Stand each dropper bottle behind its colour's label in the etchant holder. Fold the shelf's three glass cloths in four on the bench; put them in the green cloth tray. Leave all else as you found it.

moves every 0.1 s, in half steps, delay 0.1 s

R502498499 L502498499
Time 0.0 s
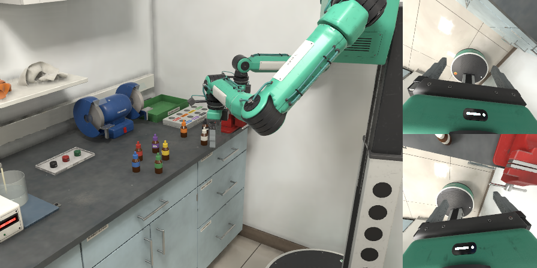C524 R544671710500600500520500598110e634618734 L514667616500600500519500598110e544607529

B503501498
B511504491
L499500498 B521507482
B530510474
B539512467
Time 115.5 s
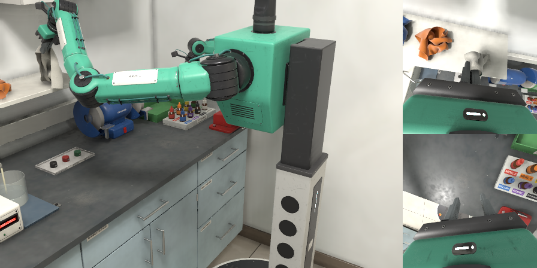C524 R478654725469595491507512599050e584616753 L350591653443574535553500585002e415599563

R495496487500482515500 L557460486e497484488
R495496487501482514500 L559466487
R496496489501482513500 L563474490
R496498489499482513500 L564478492
R496498489499482513503 L567484495
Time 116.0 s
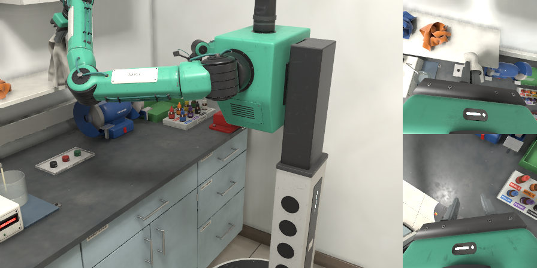C524 R476653722459590484488512599053e589616752 L366581650443574535553500585002e415597560

R496496489499482513500 L570490498
R497496486499482513500 L571496500
R497496486500482515500 L573500499e501504508
R496496489500482515500 L574504501e499490496
R496496489499482513500 L574504503e496470484
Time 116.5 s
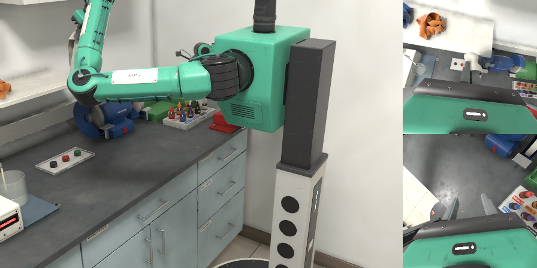C524 R475653719451584475469510595056e592617752 L385579651443574536553500585002e415598561

R497496486499482513503 L575504500e496460484
R497496486501482513500e502500499 L575506500e498456484
R497496486501480513500e500494500 L574504501e500452489
R496494489499480513500e504502499 L574504501e502448493
R497498488499482513500 L574506501e502446495
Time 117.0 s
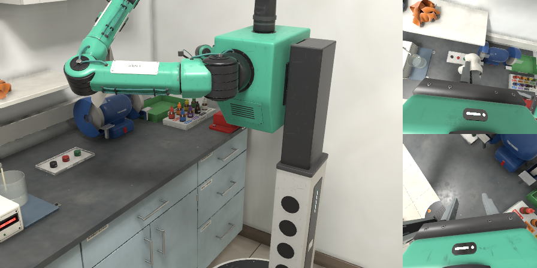C524 R474652716446577466451505587059e595617752 L406580652443574536553500585002e414586556

R497496488499484513500 L572504502e504446500
R498496490500486511500 L558502501e505454502
R499496492501490508500 L539502500e504464500
L518500497e504476499
Le502492499
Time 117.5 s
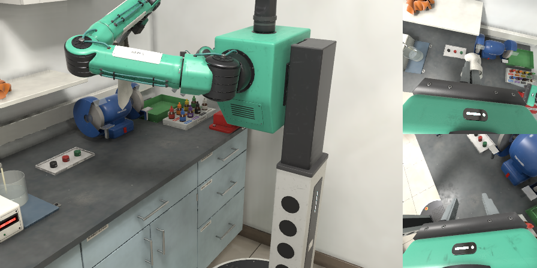C524 R473652714444571457439500579059e596619751 L422582653443574536553500585002e415573556

hold
hold
hold
hold
hold
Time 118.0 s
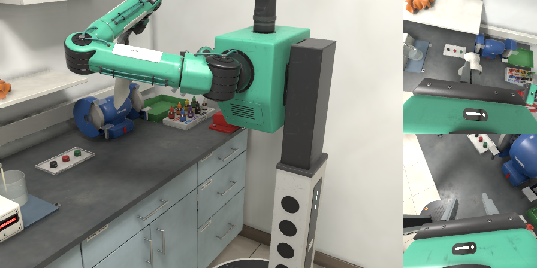C524 R473652714444571457439500579059e596619751 L423582653443574536553500585002e415571556

hold
hold
hold
hold
hold
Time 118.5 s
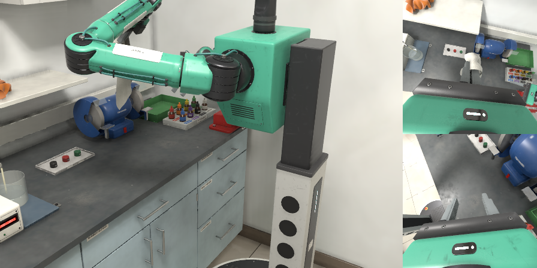C524 R473652714444571457439500579059e596619751 L423582653443574536553500585002e415571556

hold
hold
hold
hold
hold
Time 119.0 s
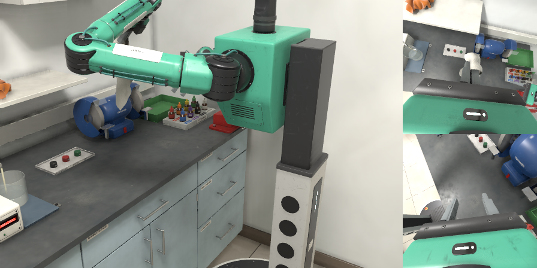C524 R473652714444571457439500579059e596619751 L423582653443574536553500585002e415571556

hold
hold
L504506499497506499500
L507514502492512497500
L510522503488518496500
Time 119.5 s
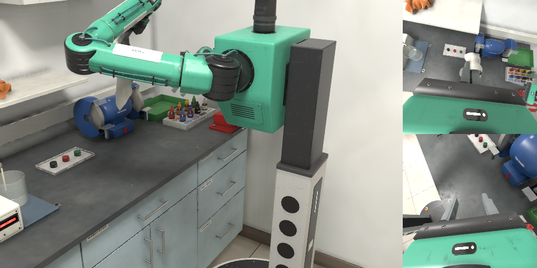C524 R473652714444571457439500579059e596619751 L423583654444575536555501584002e415572556

L512528504485524495500
L510530503486526493500
L510530503486526493500
L512530502484526493500
L514530503484524493500
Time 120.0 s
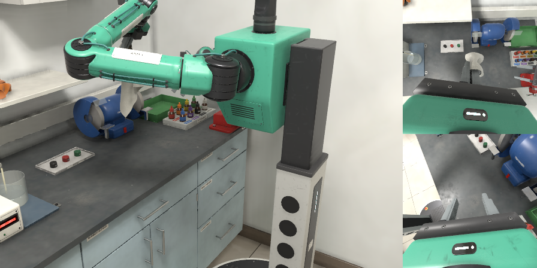C524 R473652714444571457439500579059e596619751 L425591655457582536572507569002e415576555

L512530504484524493500
L512530502484526493500
L512530502484526493500
L512530502485524495500
L512530502485524495500
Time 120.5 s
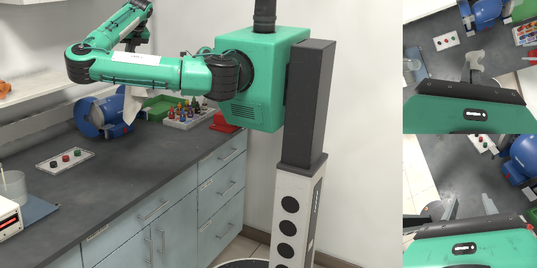C524 R473652714444571457439500579059e596619751 L428600657471590532587511548002e414579557

L512528502484526493500
L512528502486526493500
L511530500486524493500
L511530500485524495500
L511528500485524495500e502504516
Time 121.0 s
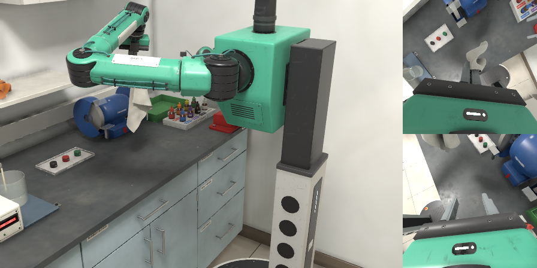C524 R473652714444571457439500579059e596619751 L431608658483596524596511525002e414583561

L511528500484524493500
L509528501484526493500
L509528501484526493500
L511528500485524495500
L511528500485524495500
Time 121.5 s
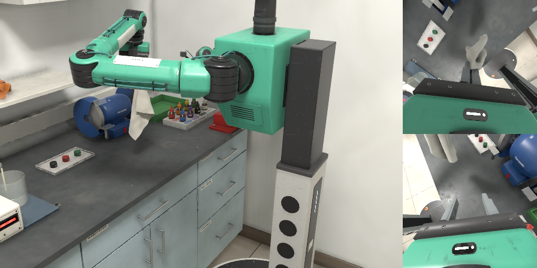C524 R473652714444571457439500579059e596620751 L434617659494599512600506499002e415585566

L510526498485524495500
L508520499490520496500
L504514499492512497500
R500498496 L503506497495506498500
hold
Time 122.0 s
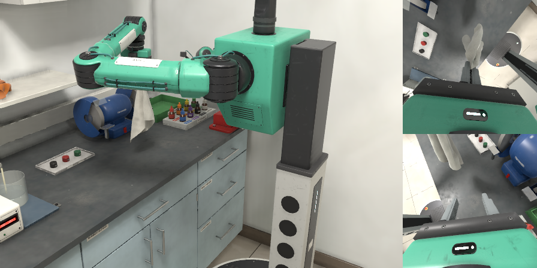C524 R473652714444571457439500579059e596620751 L436624660500600500598501480002e416588572

hold
hold
hold
L499498496
hold
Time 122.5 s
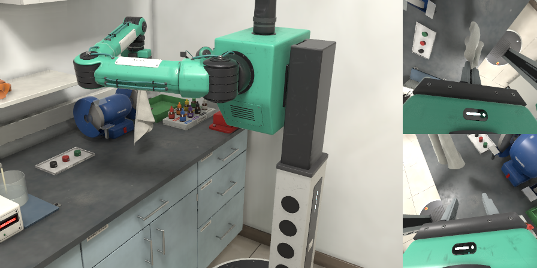C524 R473652714444571457439500579059e595620751 L436624660500600499598500479002e416588572

hold
hold
hold
hold
hold
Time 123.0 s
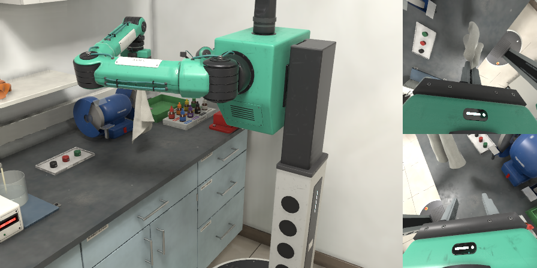C524 R473652714444571457439500579059e595620751 L436624660500600499598500479002e416588572

hold
hold
hold
hold
hold
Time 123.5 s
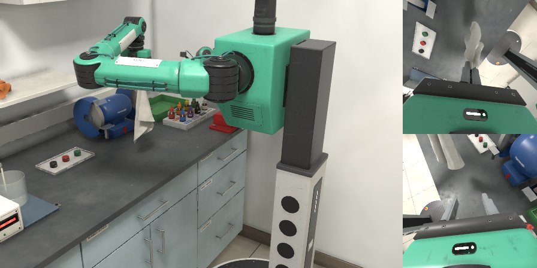C524 R473652714444571457439500579059e595620751 L436624660500600499598500479002e416588572

hold
hold
hold
R503498492498504501500 L501498497500494500500e501494502
R503498486498508501500 L500498500500484500500e501486502
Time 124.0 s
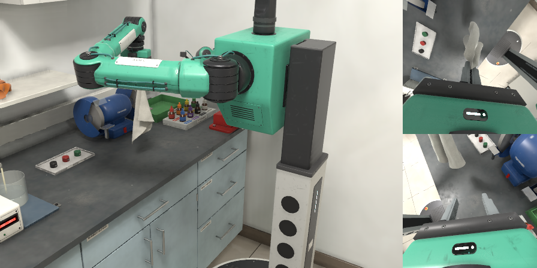C524 R473652714444571457439500579059e595620751 L436624660500600499598500479002e416588572

R505500481499514503500 L500498504502476499500e501478504
R506500478499518503500 L500498506502472499500
R506500476501518502500 L502496506500470500500
R504498477499518503500 L500498506500468500500
R506500476499518503500 L500498506500468500500
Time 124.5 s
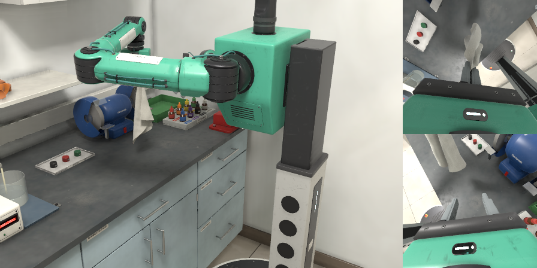C524 R474652710438569464450500587059e599619751 L436624662500600500600500501002e416584573

R506500476500518504500 L500498506500468500500e503490507
R506498476500518504500 L500496506501468502500
R506498478499520503500 L502496506501468502500
R505500479501520502500 L502498506502468499500
R504502477501518502500 L500498506502468499500
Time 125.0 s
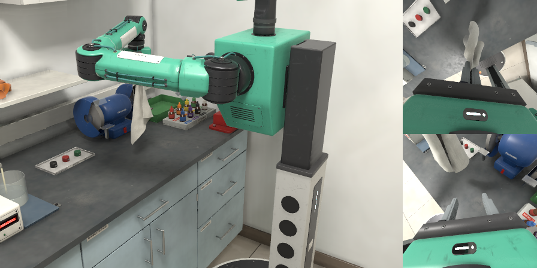C524 R475653704430567476467499594059e601621750 L436624665500600500595501532002e417582575

R504502477499518503500 L498498507500468500500
R502500478499518503500 L500498506500468500500
R502500478499518503500 L502498506500468500500
R500500478499518503500 L500498506500470500500
R500500478499518503500 L500496506500470500500
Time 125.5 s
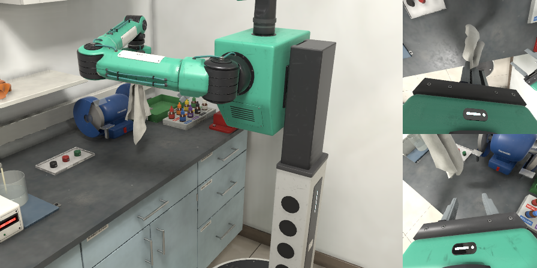C524 R476654698425565488484500599059e599628748 L435624667500600500580500560002e418582578

R497500477501518502500 L500496506501468502500
R495500476501520502500 L500498506501468502500
R492502473501520504497 L500498506502468499500
R491502471502518506500 L502498506502468499500
R490500474501518504500 L502498506500468500500
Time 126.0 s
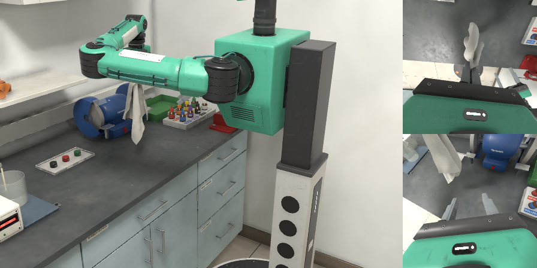C524 R475654693423563502502500600056e592640743 L435623670500600500559500581002e418582580

R488500475501518504500 L500498506500468500500
R485502474501518504497e455542468 L500498506500468500500e504492509
R483502474501518504500e454540465 L500498506500470500500
R483500474501520504500e449544464 L500496506500470500500
R483502474501520504500 L502498506500468500500
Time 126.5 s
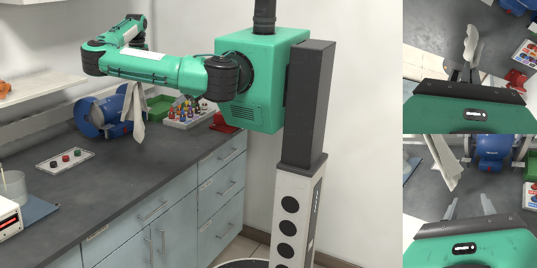C524 R471655686422560516519499598053e580652735 L435623673500600500531500595002e419581582

R481502475502518506497 L500496506501468502500
R483502474502518506500 L500496506501468502500
R485500474501518504500 L502498506502468499500
R483500474501518504500 L502498506502468499500
R483502474500518504496 L500498506500468500500
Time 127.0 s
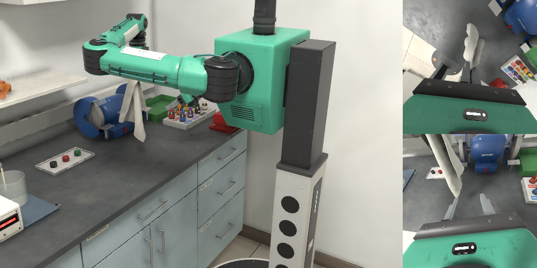C524 R466656679423556531536499593050e567663723 L435623675500600500501500600002e420581585

R484502476501518504500 L501496508500468500500
R485502478501518504500 L503496507500470500500
R488500481501514504500 L502498506501478502500
R494500485501510502500e476504482 L501498504501484502500
hold
